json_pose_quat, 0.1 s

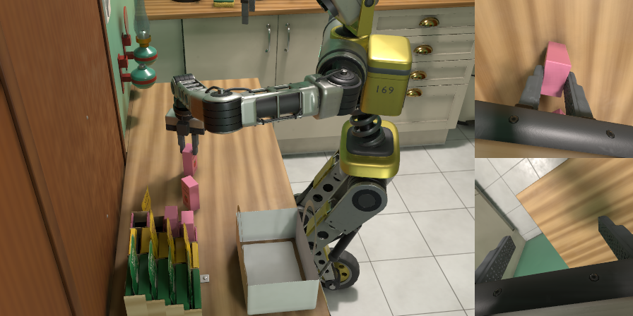R 380 -349 308, 0 0 -100, 0 100 0, 110. L 456 161 83, 0 0 -100, -100 3 0, 27. Base. Camera 61 1336 949, 17 -79 -59, -98 -21 0
{"right": {"position": [0.380, -0.349, 0.308], "rotation": [0.001, 0.000, -1.000, 0.001], "gripper": 0.110}, "left": {"position": [0.456, 0.161, 0.083], "rotation": [0.002, 0.696, -0.718, 0.001], "gripper": 0.027}, "base": [0.000, 0.000, 0.000]}

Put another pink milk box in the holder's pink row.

{"left": {"position": [0.456, 0.161, 0.089], "gripper": 0.026}}
